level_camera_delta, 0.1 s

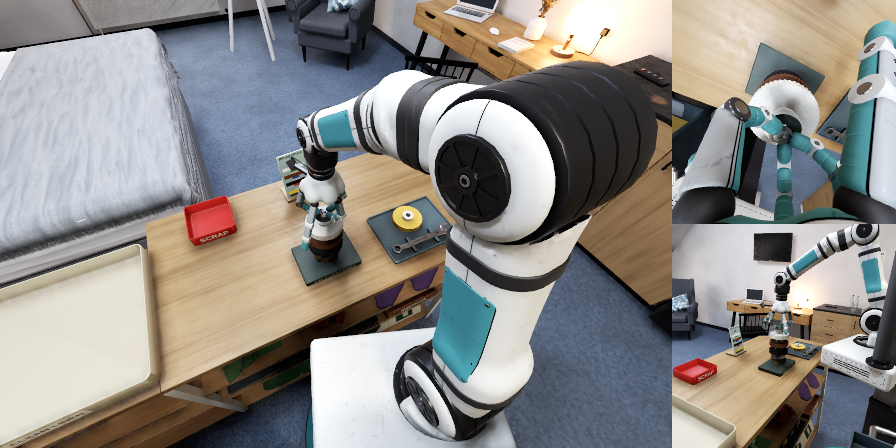R -31 588 462, 0 100 0, 100 0 -6, 15, tips 0 -16 132, 110 -36 132, 8 12 132, -9 13 132, -109 -35 132. Base. Head -5 54. Camera 821, 0 81 59, 100 0 0

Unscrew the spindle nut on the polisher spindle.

R500499499500447501485t500507495i493503506m497495496r504494496l506502505 B500500500 E501500
